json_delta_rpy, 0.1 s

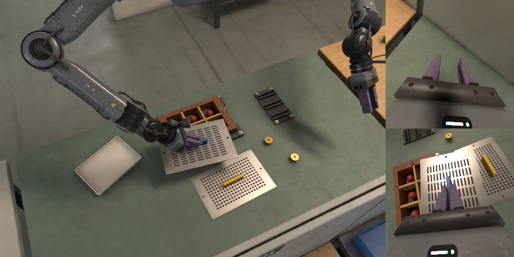R 387 -201 98, 11 72 -69, 99 -15 0, 10. L 564 349 208, 77 -4 -64, 25 -90 35, 42. Base. Camera 924 -452 1087, -50 22 -84, 41 91 0

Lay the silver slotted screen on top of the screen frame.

{"right": {"position": {"x": -15.9, "y": 14.2, "z": 1.0}, "rotation": {"roll": -0.1, "pitch": -0.1, "yaw": 2.0}, "grip": 0.00}}
